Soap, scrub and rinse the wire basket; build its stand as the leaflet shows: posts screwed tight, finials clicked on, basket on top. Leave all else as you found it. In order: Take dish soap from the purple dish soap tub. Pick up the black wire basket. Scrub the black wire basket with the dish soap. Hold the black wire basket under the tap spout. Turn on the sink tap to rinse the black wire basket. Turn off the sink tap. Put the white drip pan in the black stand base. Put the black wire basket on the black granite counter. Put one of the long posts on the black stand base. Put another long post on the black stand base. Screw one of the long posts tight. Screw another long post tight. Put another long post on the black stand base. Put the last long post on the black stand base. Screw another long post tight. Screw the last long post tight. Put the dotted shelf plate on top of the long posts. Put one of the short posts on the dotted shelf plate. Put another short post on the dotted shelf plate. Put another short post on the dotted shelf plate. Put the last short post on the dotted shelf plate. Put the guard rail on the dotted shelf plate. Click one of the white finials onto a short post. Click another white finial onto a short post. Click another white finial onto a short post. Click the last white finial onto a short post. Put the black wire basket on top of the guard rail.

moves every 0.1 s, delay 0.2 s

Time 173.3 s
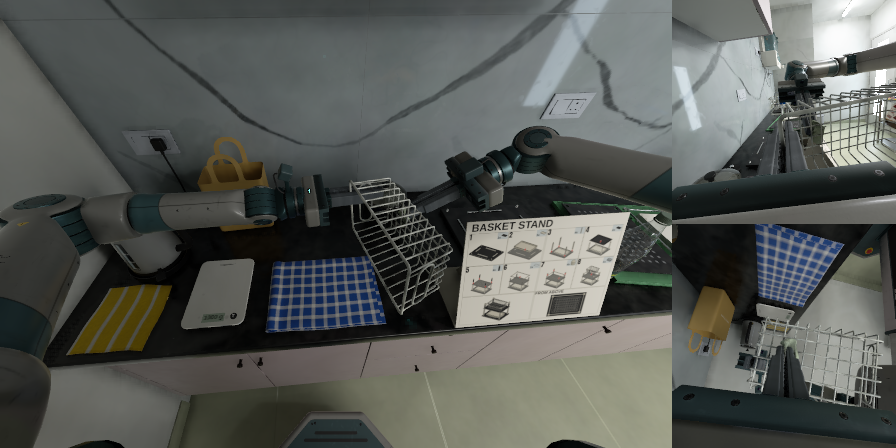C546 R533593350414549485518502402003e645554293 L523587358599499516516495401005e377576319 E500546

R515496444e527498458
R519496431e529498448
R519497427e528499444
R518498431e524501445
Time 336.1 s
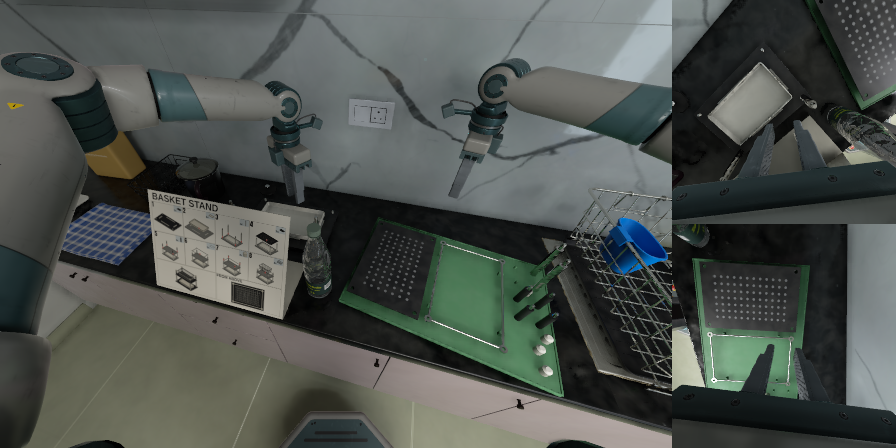C546 R579605380500600500550500586034e628538310 L469617388500600500571500430034e406530333 E500546

L523501494500475499500
L522502495500474499500
L523502495500474500500
L523502495500475500500
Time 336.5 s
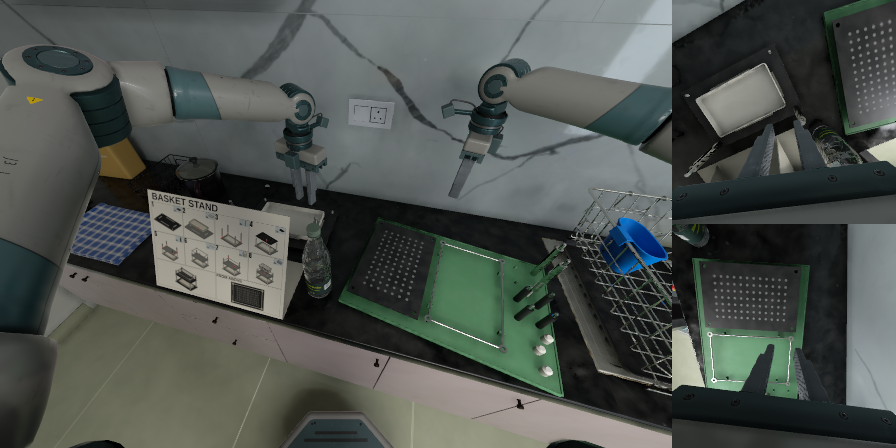C546 R579605380500600500550500586034e628538310 L477618386500600500588500453034e412529334 E500546

L523501494500475500500
L523501494500475500500e522498503
L522501494500475500500e523498503
L522501494500475500500e523499503
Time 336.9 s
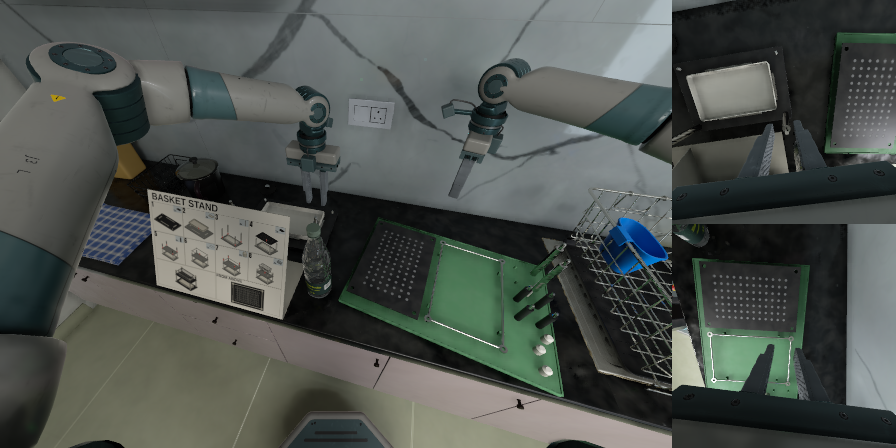C546 R579605380500600500550500586034e628538310 L485619385500600500598500480034e418528335 E500546

L522501495500475499500e522500503
L523501495500475499500
L523501495500475499500
L523501494500475500500
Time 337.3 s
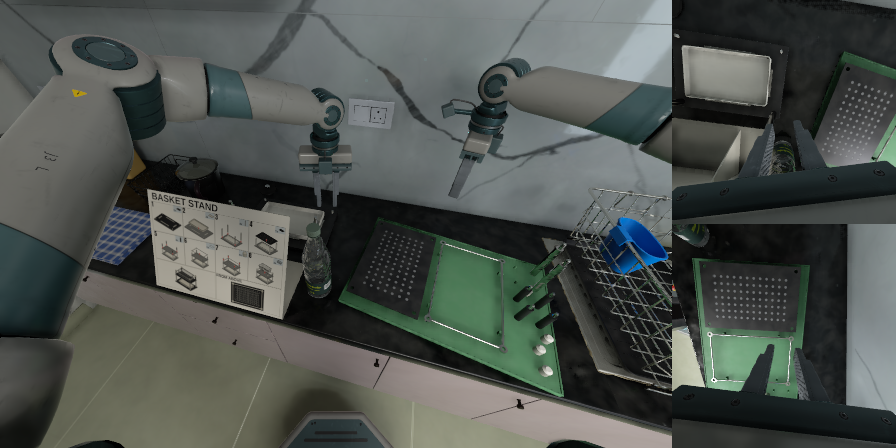C546 R579605380500600500550500586034e628538310 L492619383500600500600500509034e425527336 E500546

L523501494500475500500
L522501494500475500500
L522502494501475500500e526499501
L522502495501475500500
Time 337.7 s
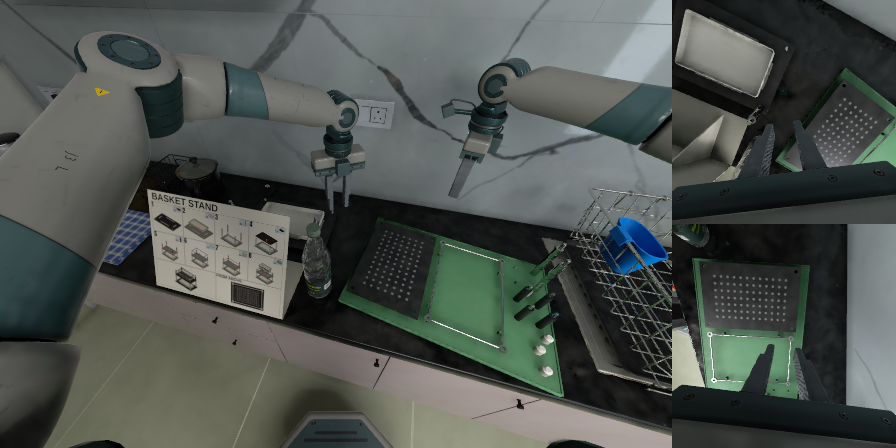C546 R578605380500600500550500586034e628538310 L500620382500600500593500537034e432527336 E500546

L523501495500474500500
L523501494500474499500
L522501494500475499500
L522502494500475499500
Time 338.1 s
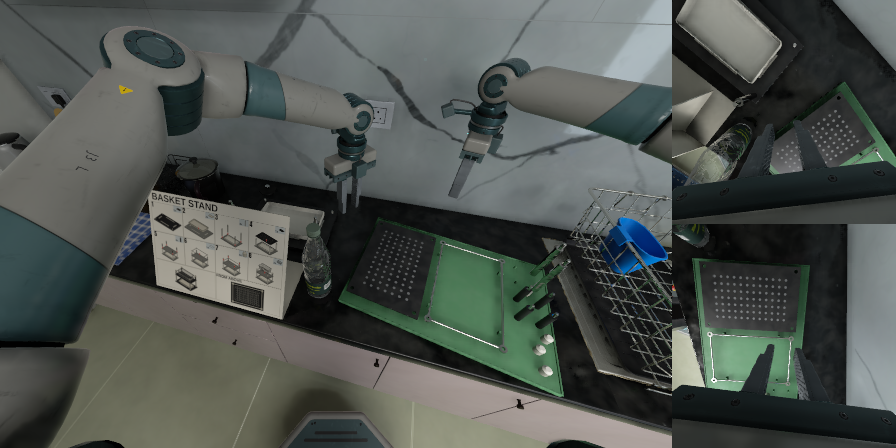C546 R578605380500600500550500586034e628538310 L508621381500600500578500563034e440526336 E500546

L522501495500475500500e526502498
L523501495500475500500e527501497
L523501494500475500500
L522501494501476500500
